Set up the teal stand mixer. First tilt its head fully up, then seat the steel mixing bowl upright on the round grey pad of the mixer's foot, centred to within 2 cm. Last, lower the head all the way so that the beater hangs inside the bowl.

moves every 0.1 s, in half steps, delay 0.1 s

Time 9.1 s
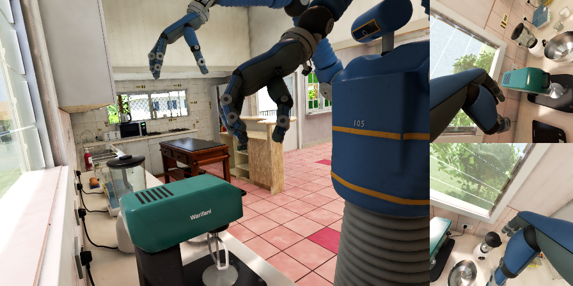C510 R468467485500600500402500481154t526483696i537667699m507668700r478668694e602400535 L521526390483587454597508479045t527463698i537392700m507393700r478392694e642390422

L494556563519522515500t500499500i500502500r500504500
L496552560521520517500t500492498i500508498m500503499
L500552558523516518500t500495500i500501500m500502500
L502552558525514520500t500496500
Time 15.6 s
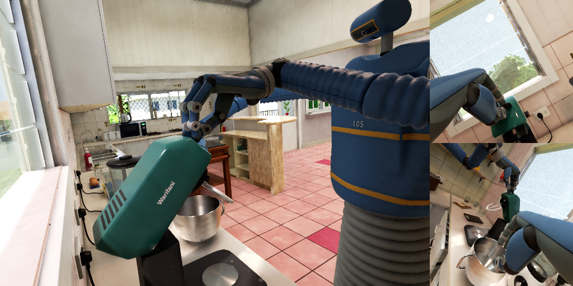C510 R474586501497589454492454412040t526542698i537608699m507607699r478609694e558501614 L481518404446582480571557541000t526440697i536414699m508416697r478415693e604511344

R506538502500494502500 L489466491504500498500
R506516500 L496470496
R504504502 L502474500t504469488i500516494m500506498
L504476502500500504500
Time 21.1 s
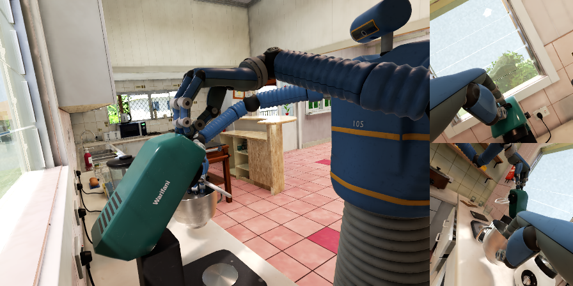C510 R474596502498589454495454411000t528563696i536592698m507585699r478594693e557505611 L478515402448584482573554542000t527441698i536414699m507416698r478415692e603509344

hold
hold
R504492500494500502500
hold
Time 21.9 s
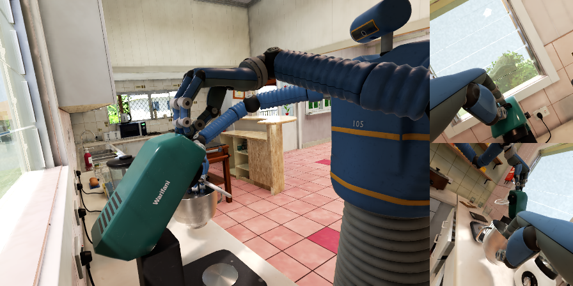C510 R475596500498588453495453412000t528563696i537591698m507585698r478594693e557506610 L478515402448584482573554542000t526440698i536414699m507416698r478415692e603509344

R523492430498496502500
R530494410498494502500r500497499
R533494396498492502500
R536494385496492502500 L504478500
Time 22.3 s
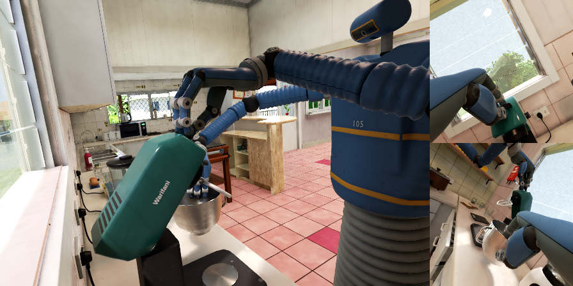C510 R479597485499589454498454411000t528563696i537591698m507585698r479594693e553506603 L478515402448584482573554542000t527441698i536414699m507416698r478415692e603509344

R538492383496490502500
R538492383496490504500
R537494387496492504500
R535494389496492504500 L504478502
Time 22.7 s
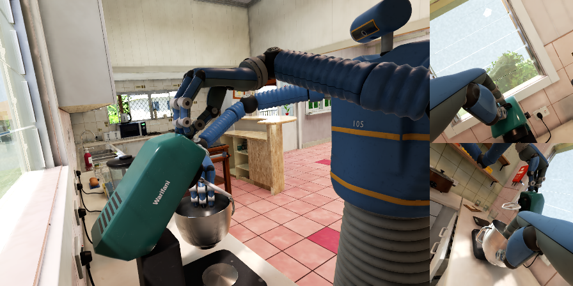C510 R485597463501589454504454411000t528563696i537591698m507585698r478594693e549506590 L478515402448584482573554542000t527441698i536414699m507416698r478415692e603508344

R533494398496494502500
R532492406496494502500t499524491r500497499
R527492420
R525492430
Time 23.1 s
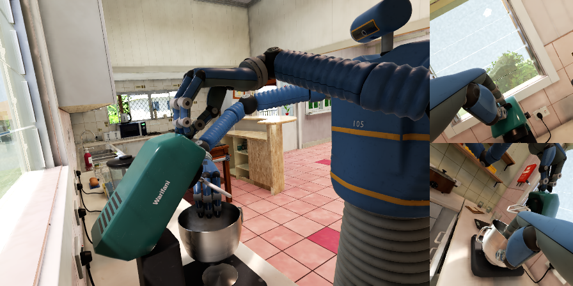C510 R490597445503589455508455411000t528563696i537591698m507585698r478594693e546506577 L478515402448584483573554542000t527441698i537414699m507416698r478415692e603508344

R520496445
R517500457
R512504469
R509508481
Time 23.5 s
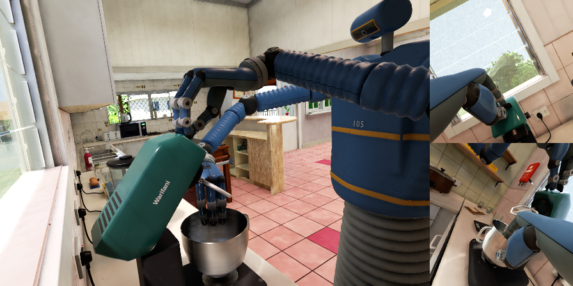C510 R493599435503589455508455411000t528562696i537591698m507585698r478594693e546507570 L478515402448584483573554542000t527441698i537414699m507416698r478415692e603508344

R507510489
R508512495
R504506500
R504500504
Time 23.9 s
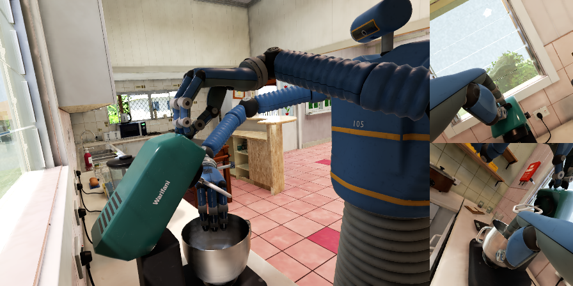C510 R494602433503589455508455411000t528562696i537591698m507585698r478594693e546510568 L478515402448584483573554542000t527441698i537414699m507416698r478415692e603508344

hold
hold
hold
R502496502500500500500t498518494i500491497m500493497
Rt499506498i500497499m500498499r500499500
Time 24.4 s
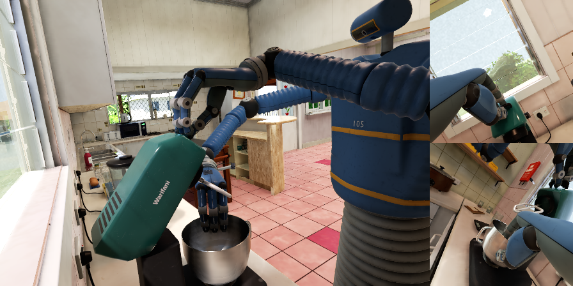C510 R494602433502589455508455411000t528562696i537591698m507585698r478594693e546510568 L478515402448584483573554542000t527441698i537414699m507416698r478415692e603508344

Rt500499500i500501500m500501500r500501500
Rt500498500i500502500m500502500r500502500
Rt500497500i500503500m500503500r500504500
Rt500497500i500504500m500504500r500505500
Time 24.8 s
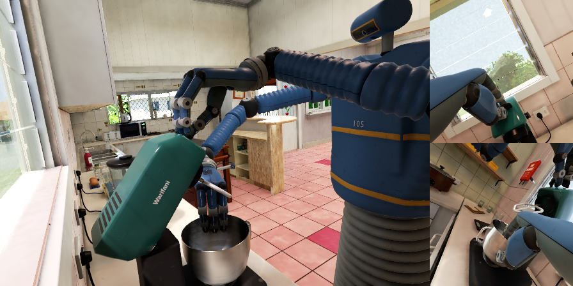C510 R493602433503589455508455411006t528559697i537594698m507588699r478596693e546510568 L478515402448584483573554542000t527441698i537414699m507416698r478415692e603508344

Rt499486500i500515501m500516500r500512500
Rt499486501i500513501m500517500r500509500
Rt499489501i500507501m500513501
Ri500500501
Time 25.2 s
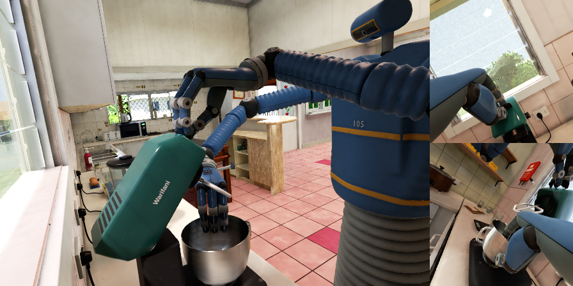C510 R494602433503589455508455411033t527547697i537607699m507604699r478606693e546511568 L478515402448584483573554542000t527441698i537414699m507416698r478415692e603508344

R504496504
hold
R504494504t500499500
R504488504496500500500
R502482506492500499500
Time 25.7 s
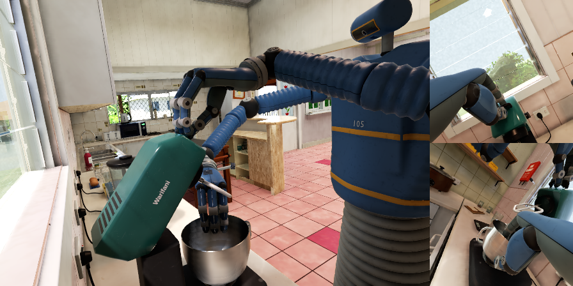C510 R494602433503589454508454412036t526544698i537606700m507606700r478607693e546511568 L478515402448584483573554542000t527441698i537414699m507416698r478415692e603508344

R503476508484500499500
R503470508478500497500
R505466508470500496500
R505462510464500496500
